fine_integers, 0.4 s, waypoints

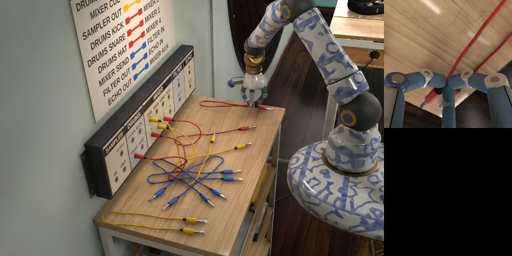R 436 -309 33, 0 0 -100, 14 -99 0, 1, tips 0 -12 133, 7 4 133, -4 4 133. Base. Camera 90 1079 896, 33 -76 -56, -93 -37 -5
43619,-30942,3296,31323,2183,-8,99,0,-1166,13322,728,431,13258,-394,365,13312,0,0,0

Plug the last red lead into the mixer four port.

44918,-30137,3917,31197,3552,-105,0,0,-689,13011,262,135,12946,93,18,12878,-5,1,0
